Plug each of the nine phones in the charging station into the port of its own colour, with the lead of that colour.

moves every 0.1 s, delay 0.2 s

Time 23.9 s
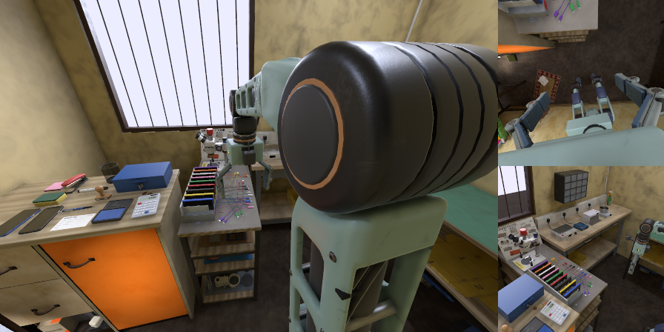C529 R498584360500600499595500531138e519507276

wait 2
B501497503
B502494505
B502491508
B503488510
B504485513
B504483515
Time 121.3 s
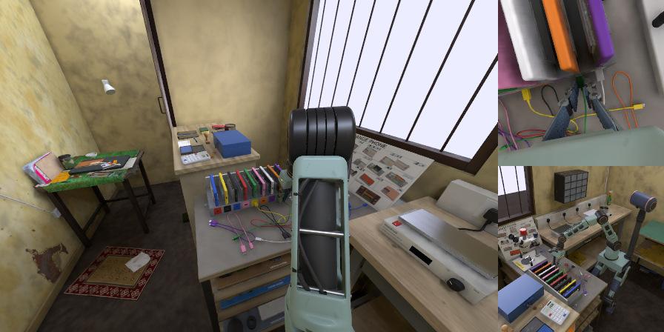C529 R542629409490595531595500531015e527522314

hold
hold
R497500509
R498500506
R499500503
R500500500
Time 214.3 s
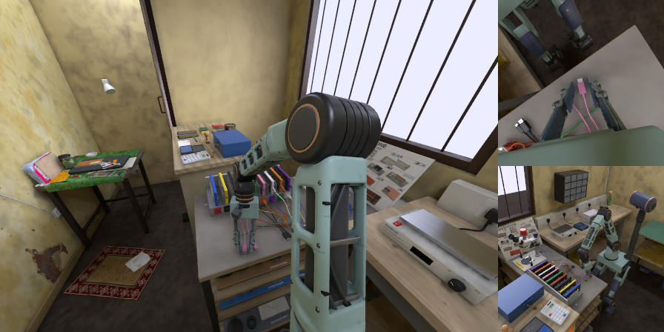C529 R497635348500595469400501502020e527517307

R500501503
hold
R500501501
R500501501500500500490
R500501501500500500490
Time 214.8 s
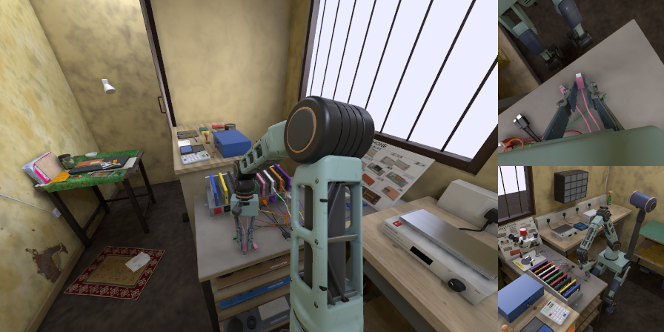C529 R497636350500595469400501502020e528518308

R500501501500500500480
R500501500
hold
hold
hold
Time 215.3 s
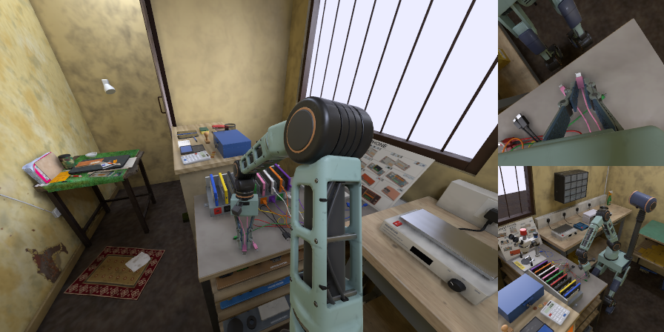C529 R497636351500595469400501502015e528518309

hold
Re496498499
Re488497497
Re483497495
R501502500e482498494
Re482498495
Re482498495
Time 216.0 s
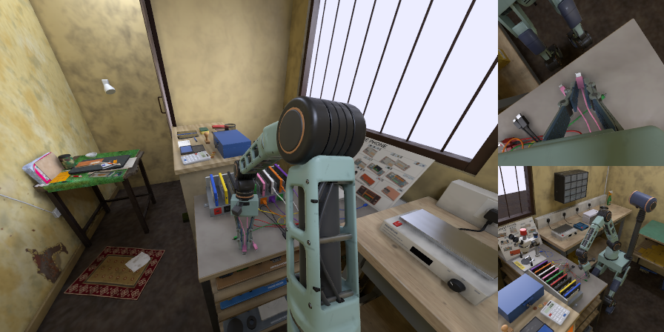C529 R497636351500595469400500502015e522517307

Re482499495
Re482499496
Re482500496
Re482501496
R501502499500500499500e483501496
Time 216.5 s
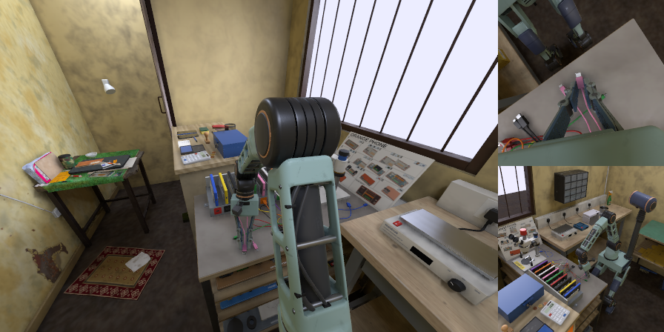C529 R497636351499595469400500502015e512517305

R501500500e489500496
R501495500e496499496
R499486501501502498500
R495476501502505496500
R491465502502510494500
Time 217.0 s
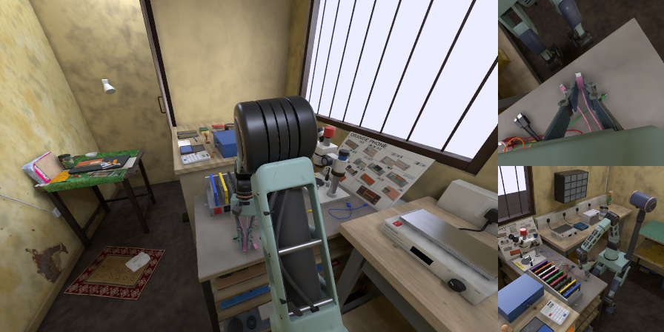C529 R497634351500595469400501503015e508516301

R489456502503514492500
R486448502505518491500
R483444501507522490500
R482441501509525490500
R482441501511526492500
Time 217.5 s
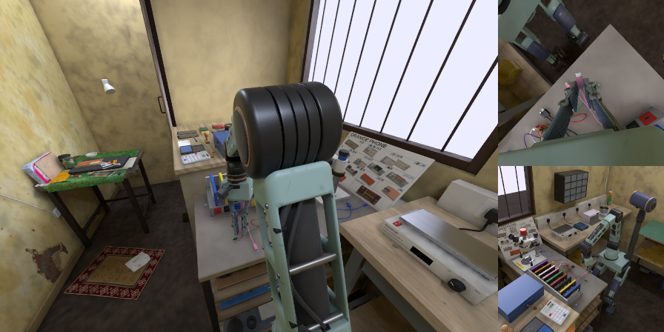C529 R491611352506597476405513528015e510511289

R483439502513526495500
R485439502515524497500
R486440501516522500500
R486438501517521503500
R487438500517520506500
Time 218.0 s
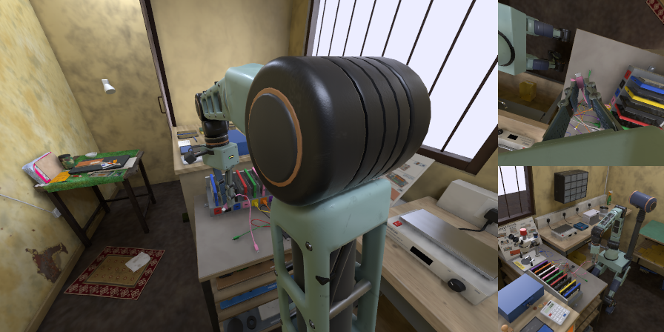C529 R483579352510599496430510571015e516507276

R488439500517518508500
R486441497516517510500
R484445495515516512500
R483453494512513513500
R484462493509510512500
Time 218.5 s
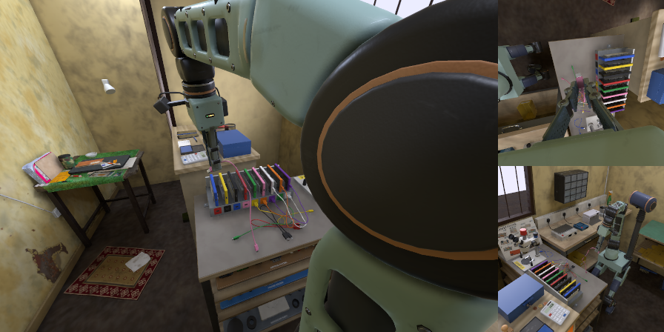C529 R476546352500597525460477589015e524506265

R487474494506508510500
R490485495503505508500
R493492497501503505500
R497497499500501502500
hold
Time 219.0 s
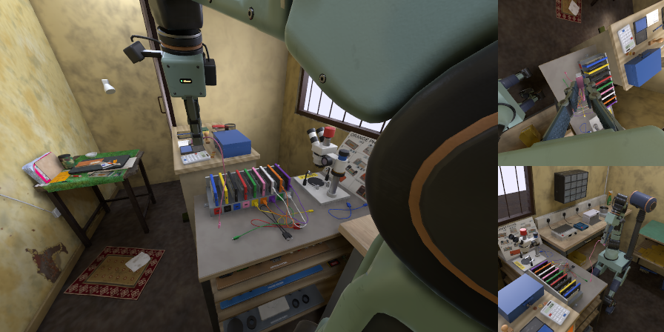C529 R469530348487591538481460589015e527506262

hold
hold
hold
hold
hold
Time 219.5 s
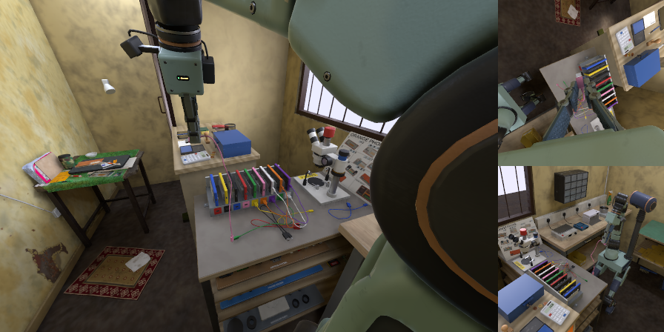C529 R468530348487591538481460590015e527506262

hold
hold
hold
hold
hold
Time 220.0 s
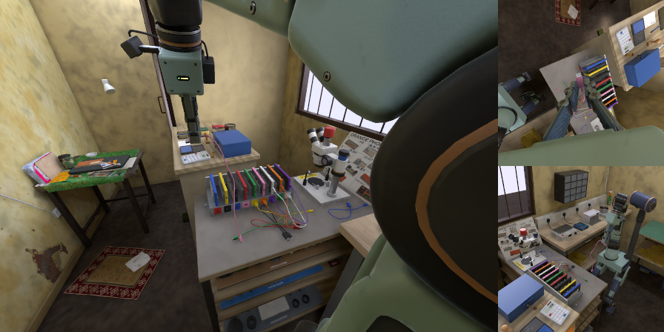C529 R468530348487591538481460590015e527506262

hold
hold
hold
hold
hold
